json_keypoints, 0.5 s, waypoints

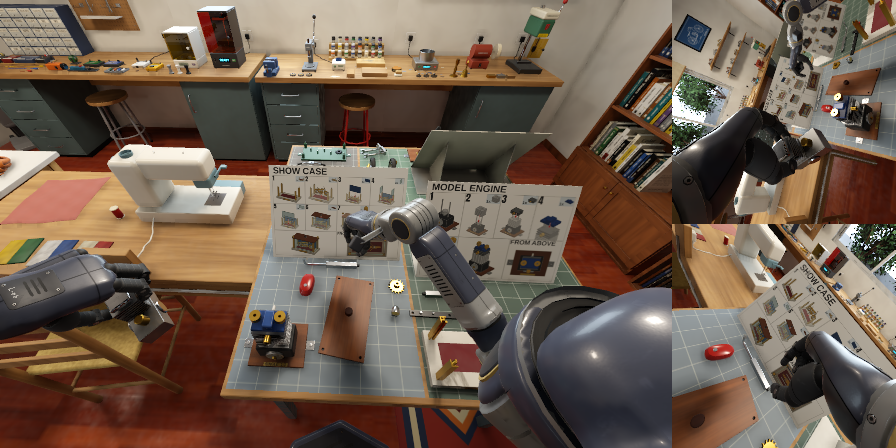R 495 -220 183, 8 7 -99, 97 22 9, 18, tips 15 24 124, 16 71 125, 6 43 74, -10 40 66, -21 39 60. L 382 200 366, 37 -1 -93, -39 91 -16, 30, tips 15 -23 124, 23 -69 125, 6 -68 125, -10 -43 56, -22 -42 51. Base. Head -20 47. Camera 108 -27 723, 64 -24 -73, -34 -94 0
{"right": {"points": [485.3, -228.2, 302.7, 476.4, -224.2, 181.5, 513.6, -215.8, 185.1], "thumb": [15.1, 23.6, 124.4], "index": [15.6, 70.6, 125.3], "middle": [6.3, 43.1, 74.5], "ring": [-10.0, 39.7, 65.7], "little": [-21.4, 39.3, 59.8]}, "left": {"points": [337.9, 200.6, 477.6, 372.3, 222.5, 362.0, 391.9, 177.1, 370.1], "thumb": [14.7, -23.5, 124.1], "index": [23.2, -68.6, 125.0], "middle": [5.8, -68.5, 125.0], "ring": [-10.0, -43.2, 55.9], "little": [-21.8, -41.7, 51.3]}, "base": [0.0, 0.0, 0.000], "head": [-0.351, 0.815]}

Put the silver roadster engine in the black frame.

{"right": {"points": [568.3, -213.8, 213.2, 544.2, -193.0, 96.3, 575.4, -202.3, 92.8], "thumb": [14.6, 25.4, 123.9], "index": [14.5, 68.3, 125.1], "middle": [6.4, 43.3, 74.5], "ring": [-10.1, 40.2, 64.7], "little": [-21.2, 39.3, 58.7]}, "left": {"points": [337.9, 200.8, 478.1, 375.2, 216.0, 363.7, 389.1, 183.8, 369.5], "thumb": [16.9, -53.5, 114.0], "index": [22.2, -54.2, 121.0], "middle": [5.2, -53.7, 118.9], "ring": [-10.1, -43.5, 55.6], "little": [-21.2, -40.8, 52.1]}, "base": [-0.2, -0.1, 0.000]}
